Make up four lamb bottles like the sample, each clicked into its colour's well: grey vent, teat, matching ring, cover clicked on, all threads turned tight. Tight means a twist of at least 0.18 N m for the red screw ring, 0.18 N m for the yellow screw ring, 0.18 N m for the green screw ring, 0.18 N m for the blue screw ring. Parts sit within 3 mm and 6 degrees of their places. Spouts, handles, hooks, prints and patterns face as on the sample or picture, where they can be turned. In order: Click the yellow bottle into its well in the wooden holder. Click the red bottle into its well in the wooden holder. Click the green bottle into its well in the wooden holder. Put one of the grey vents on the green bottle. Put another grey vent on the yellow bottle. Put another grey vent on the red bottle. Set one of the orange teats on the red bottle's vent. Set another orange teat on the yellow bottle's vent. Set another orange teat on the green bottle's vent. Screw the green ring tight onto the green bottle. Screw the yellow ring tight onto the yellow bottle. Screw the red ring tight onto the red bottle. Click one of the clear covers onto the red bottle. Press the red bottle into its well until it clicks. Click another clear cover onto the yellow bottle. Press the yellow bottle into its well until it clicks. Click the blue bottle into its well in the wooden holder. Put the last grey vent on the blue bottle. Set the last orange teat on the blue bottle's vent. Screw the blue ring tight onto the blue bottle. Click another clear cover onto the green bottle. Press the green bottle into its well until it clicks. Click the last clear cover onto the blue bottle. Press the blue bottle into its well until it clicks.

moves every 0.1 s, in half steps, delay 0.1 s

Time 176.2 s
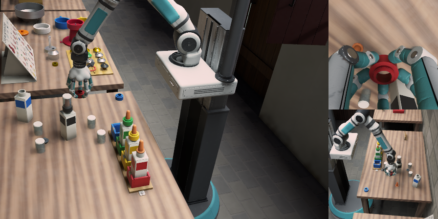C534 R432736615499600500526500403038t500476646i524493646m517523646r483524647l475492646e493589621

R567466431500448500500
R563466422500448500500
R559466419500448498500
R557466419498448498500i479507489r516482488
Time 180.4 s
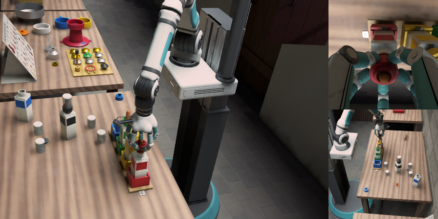C534 R506723512500600500555500583038t500476646i524494646m516524646r483524647l475492646e530587578

R503520505500504500500
R502508502500528500500
R499502504500554500500r518481487l516508492
R499502504500578500500t499515492m487485491
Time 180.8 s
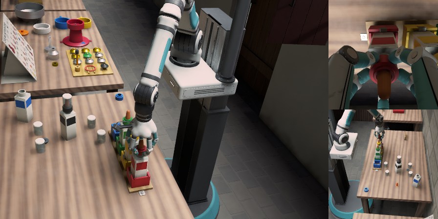C534 R506726512500600500567500575038t500476646i524493646m517524646r483524646l475492646e529588577

R501502506500596500500
R501502506500602500500
R501502506500604500500
R503502507500604500500
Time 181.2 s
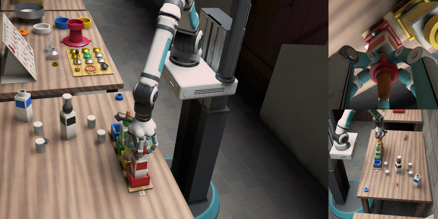C534 R506726513500600500600500504038t500476646i524493646m517524646r483524646l474493646e529588577

R503502507500604500500
R503502505500604500500
R503502505502604500500
R505502505502604500500
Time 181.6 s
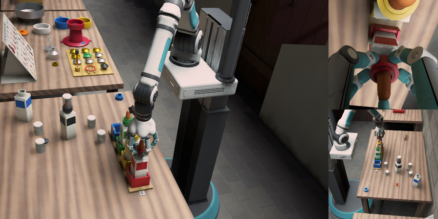C534 R506726513500600500574500432038t500476646i524493646m517524646r483524646l474493646e530587577

R506502503500604500500
R506502503500602500500
R506502503500602500500t499514493m486485491r517480486l516506492
R504502501500604500500
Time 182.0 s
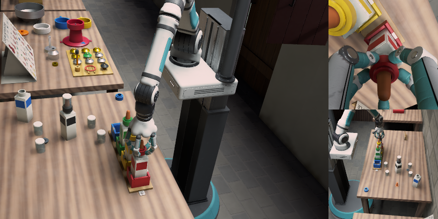C534 R507727513500600500515500401038t500476646i524493646m517524646r483524646l474493646e530587577

R504502501500604500500
R504502501500604500500
R504502501500604498500
R502502498500604498500
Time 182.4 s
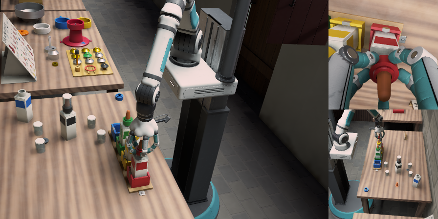C534 R507727513499600500441499419038t500476646i524493646m517524646r483524646l474493646e530587577

R502502498500604500500
R502502498500604500500
R500502500500604500500
R500502500500604500500
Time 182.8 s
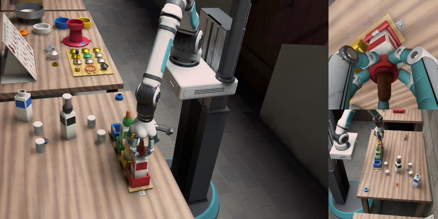C534 R508727512500600500401500484038t500476646i524493646m517524646r483524646l475493646e530588576

R500502500500604500500
R498502502498604500500
R498502502498602500500
R498502502500602498500
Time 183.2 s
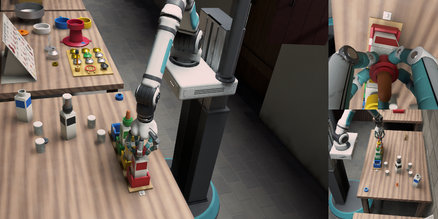C534 R507727512499600500425500566038t500476646i524493646m517524646r483524646l475493646e530588576

R498502502500604498500
R497502504500604500500
R497502504500592500500
R499502504500576500500
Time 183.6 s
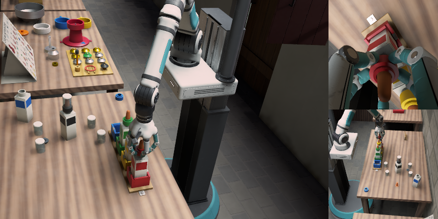C534 R507727512500600500481500598038t500476646i524493646m517524646r483524646l475493646e530588576

R499502504500550500500
hold
hold
R501502504500504502500t499513494i482508491m487487492r516481488l514505494
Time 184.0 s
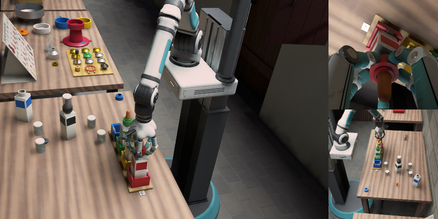C534 R506727512500600500511500599038t500476646i524493646m517524646r483524646l475493646e529588576

Rt500506498i492504497m494494497r508491496l507503498
R499504504500502500500t500499500i499500500m500500501r500500501l500501500
Ri500500499m500501500r500501500l499500500
R501506504500496500500i501500500r500501500
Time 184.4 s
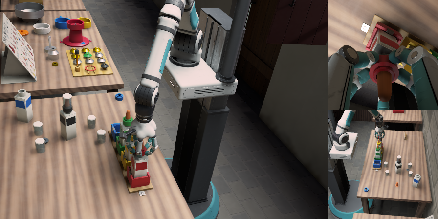C534 R506727512500600500513500599041t500475647i525493647m517525647r482525647l473492647e529588576

R502506502500488500500t500500499m500501499l500500499
R502504502500468500500t500498500i502500500m501501500r499501500l499500500
R502500502500444500500t500494500i506498500m503504500r497504500l495498500
R504498503498420500500t500493500i506497499m504504500r497504499
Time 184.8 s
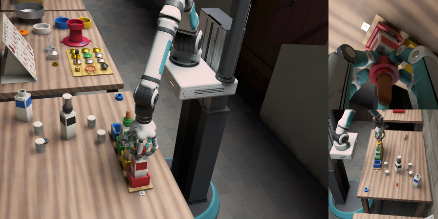C534 R506728512500600500495500600044t500473646i527493647m518526646r481526647l472492646e529589575

R504496503498404500500t500495500i504497500m503503500r498503499
R503496505500398500500m501500500r500500499l499499500
R503496505500396500500r501498500
R504496503500396500500m499498500
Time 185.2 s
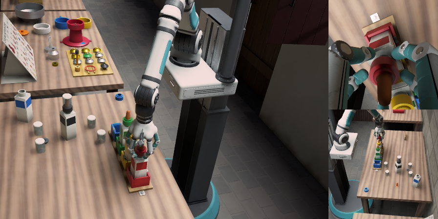C534 R507728512500600500423500564053t500468646i532490647m521529646r479529646l468490646e530588576

R501496504500396500500m499498500
R501496504500396500500
R501496504500398500500r501499500
R501498504500398500500
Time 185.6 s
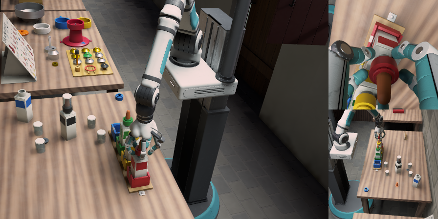C534 R507727512500600500400500491050t500467646i532490647m520527646r480527646l468490646e530588576

R501498504500396500500
R499496504500396500500
R499496504500396500500
R499496504500396500500
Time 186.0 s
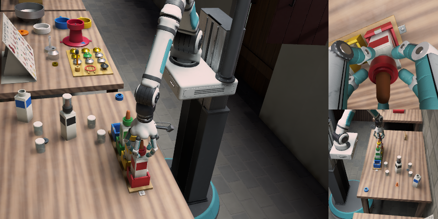C534 R507727513500600500436500423050t500467646i532490647m520527646r481527646l468490646e530588576

R499496504500396500500
R499496504500396500500
R499498504500396500500
R500498502500396500500
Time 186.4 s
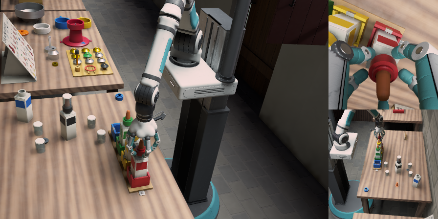C534 R507727513500600500500500400050t500467646i532490647m520527646r481527646l468490646e530588577

R500496502500396500500
R500496502500396500500
R500496502500396500500
R500496500498396500500
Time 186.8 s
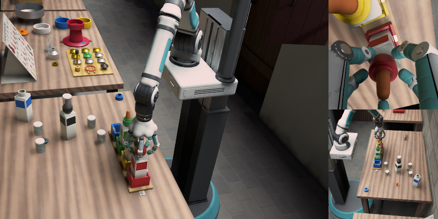C534 R507727513500600500571500430050t500467646i532490647m520527646r481527646l468490646e530588577

R500496500498396500500
R502496502500396502500
R502496502500396502500
R502496500500396500500
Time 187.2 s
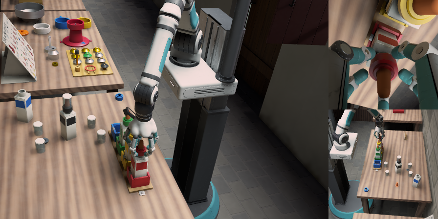C534 R506726513500600500600500502050t500467646i532490647m520527646r481527646l468490646e530587577

R500496500500396500500
R502498502500406500500
R502498502500420500500
R502498502500448500500
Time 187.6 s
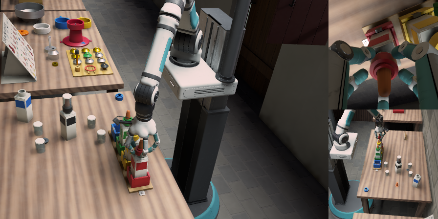C534 R507726512500600500573500568050t500467646i532490647m520527646r481527646l468490646e530587577

R502498502500478500500
hold
hold
R500498502498494500500t500501500i498501500m499499500r501499500l501500500
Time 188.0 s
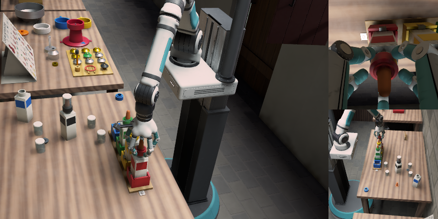C534 R507726512500600500560500580050t500467646i532490647m520527646r481527646l468490646e530588577

R500498502498488500500t500504500i495501500m498497500r502497500l504501500
R501500504500494500500
R501500504500506500500t500504500i495501500m498497500r502497500l504501500
R502498502500530500500t500504500i495502500m497497500r502497500l504502500
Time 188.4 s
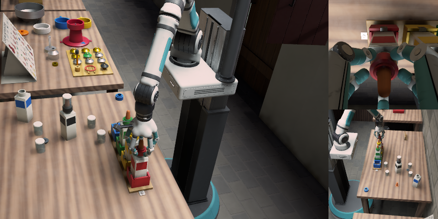C534 R507726512500600500557500582044t500471646i528491647m518525646r482524646l471491646e530588577

R502498502500554500500t500504500i500501500m497497500r502496500l504502500
R502500502500580500500t500499500m499499500r499500500l505502500
R501502504500598500500t500503498i493503497m497496498r503495498l505501498
R501502504500604500500t500509496i484505493m492490494r507489494l512503494
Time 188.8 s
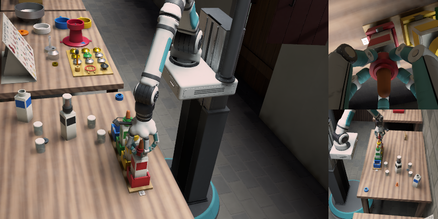C534 R506726512500600500593500538041t500472646i527491647m518523647r483524647l474492647e530588577

R501504504500604500500t500515493i478507489m487484490r512483490l519506489
R501502504500604500500t500515493i478507489m487484490r512483490l520506489
R501502504500606500500
R501502504500606500500m488485491
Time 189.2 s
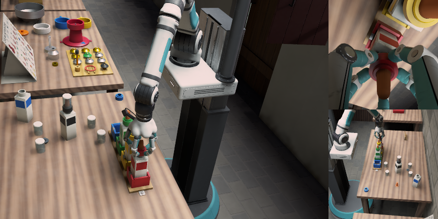C534 R506727513500600500592500460038t500474646i525491646m516522645r484523646l475492646e530588577

R502502502500604500500
R504502503500604500500
R504502503500606500500
R504502503500606498500
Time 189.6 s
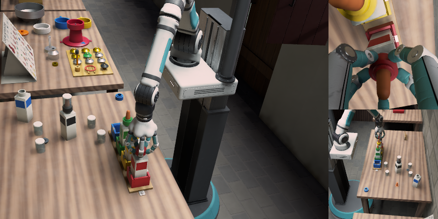C534 R507727513499600500535500406038t500474646i525491646m516522645r484523646l475492646e530588577

R502502502500604498500
R502502502500604500500
R504502503500606500500
R504502503500606500500
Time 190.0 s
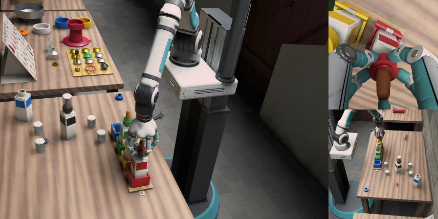C534 R507727513500600500467500406038t500474646i525491646m516522645r484523646l474492646e530588577

R502502502500606500500
R502502502500604500500
R502502502498604500500
R502502502498606500500
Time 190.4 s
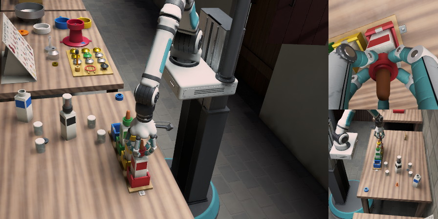C534 R507727512500600500409500458038t500474646i525491646m516522645r484523646l474492646e530588576

R502502502500606500500
R502502500500606500500
R502502500500606500500
R502500502500604500500
